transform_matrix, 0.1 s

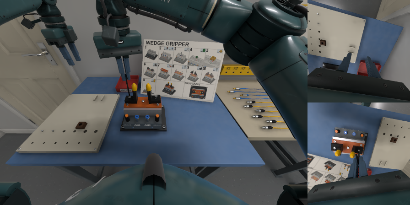R 419 93 1078, 5 2 -100, -37 93 0, 4. L 581 359 1068, 0 0 -100, 100 1 0, 43. Base. Head 0 43. Camera 112 0 1244, 73 0 -68, 0 -100 0
right matrix: -0.929 -0.367 0.053 0.419 -0.366 0.930 0.024 0.093 -0.058 0.002 -0.998 1.078; gripper: 0.004
left matrix: -0.005 1.000 0.003 0.581 1.000 0.005 0.005 0.359 0.005 0.003 -1.000 1.068; gripper: 0.043
base: 0.000 0.000 0.000
head: 0.001 0.751

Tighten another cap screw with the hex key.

right matrix: -0.929 -0.367 0.053 0.419 -0.366 0.930 0.023 0.094 -0.058 0.002 -0.998 1.078; gripper: 0.000
left matrix: -0.005 1.000 0.005 0.581 1.000 0.005 0.004 0.360 0.004 0.005 -1.000 1.068
